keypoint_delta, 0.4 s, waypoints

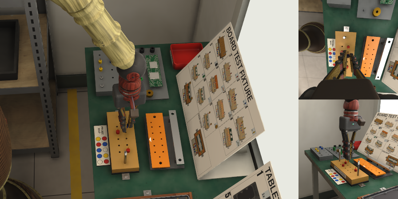R 17 1301 876, -1 100 0, 97 1 23, 9. Camera 1386, 5 80 60, 100 -7 0

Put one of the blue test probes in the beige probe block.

R499509500510501502493501498
